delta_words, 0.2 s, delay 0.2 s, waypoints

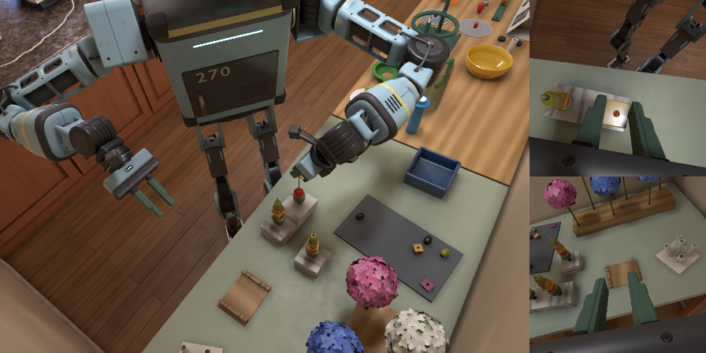R -269 681 434, 64 58 -51, -63 0 -78, 24. L 34 771 591, -40 85 34, 65 0 76, 27. Base. Camera 972, -6 80 59, 100 7 0

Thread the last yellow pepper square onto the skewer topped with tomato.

R right 0 tipaway 0 open 1 L down 20 tipaway 1 close 2 B500500500
